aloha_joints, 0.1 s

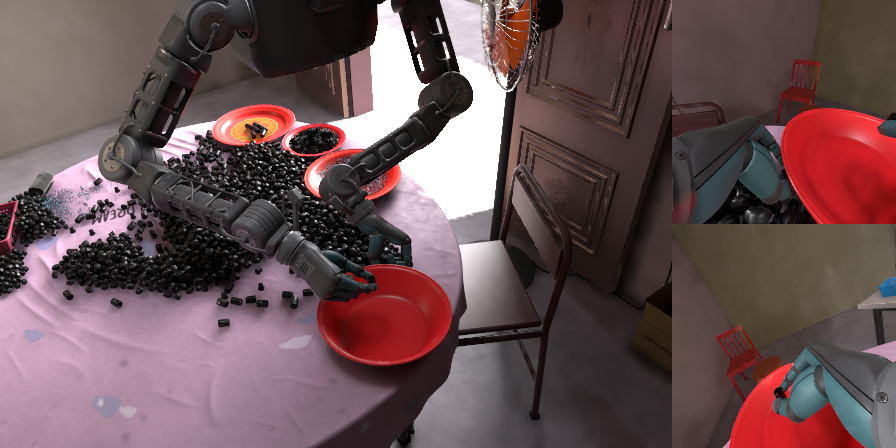R joints 0 47 -19 108 49 -24 63, 550 -218 113, 28 80 -53, 94 -34 0, 3, tips 15 34 124, 16 60 125, 7 45 65, -10 42 58. L joints 41 -2 -87 78 -9 -92 149, 490 -126 17, 49 -34 -80, -59 -81 -1, 14, tips 15 -26 124, 15 -67 126, 6 -43 74, -10 -40 66. Torso joints 330. Base. Camera 1154 -585 807, -70 36 -62, 52 85 -9
[0.716, -0.040, -1.520, 1.362, -0.153, -1.612, 2.609, 0.14, 0.015, -0.026, 0.124, 0.015, -0.067, 0.126, 0.006, -0.043, 0.074, -0.010, -0.040, 0.066, -0.003, 0.824, -0.335, 1.883, 0.864, -0.421, 1.101, 0.03, 0.015, 0.034, 0.124, 0.016, 0.060, 0.125, 0.007, 0.045, 0.065, -0.010, 0.042, 0.058, 0.330, 0.000, 0.000, 0.000]

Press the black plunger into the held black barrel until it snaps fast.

[0.715, -0.042, -1.520, 1.357, -0.154, -1.608, 2.610, 0.14, 0.015, -0.026, 0.124, 0.015, -0.067, 0.126, 0.006, -0.043, 0.074, -0.010, -0.040, 0.066, -0.003, 0.825, -0.335, 1.883, 0.864, -0.421, 1.101, 0.00, 0.016, 0.039, 0.122, 0.016, 0.055, 0.123, 0.007, 0.045, 0.065, -0.010, 0.043, 0.057, 0.330, 0.000, 0.000, 0.000]
